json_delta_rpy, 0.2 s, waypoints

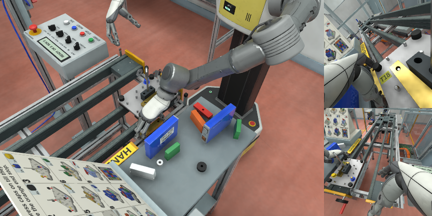R 564 -228 172, -26 46 -85, 96 -1 -30, 104, tips 9 -10 133, 25 112 135, 7 113 135, -11 113 131. L 713 105 -3, 0 3 -100, -100 -4 0, 96, tips 10 4 134, 26 -99 138, 7 -117 135, -11 -104 132. Base. Camera 1049 573 815, -41 -48 -78, -77 64 0

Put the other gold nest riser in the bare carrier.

{"right": {"position": {"x": -0.5, "y": -0.6, "z": 0.3}, "rotation": {"roll": -0.2, "pitch": -0.5, "yaw": -0.2}}, "left": {"position": {"x": 9.0, "y": -1.2, "z": 66.8}, "rotation": {"roll": -0.2, "pitch": -0.8, "yaw": 0.0}, "grip": 0.79, "thumb": {"thumb_x": -6.1, "thumb_y": -22.6, "thumb_z": 1.2}, "index": {"index_x": -1.2, "index_y": 1.0, "index_z": 0.2}, "middle": {"middle_x": 0.5, "middle_y": 22.4, "middle_z": 0.6}, "ring": {"ring_x": 1.0, "ring_y": 1.9, "ring_z": 0.0}}, "base": {"forward": 0.0, "left": -0.6, "turn_left": 0.0}}
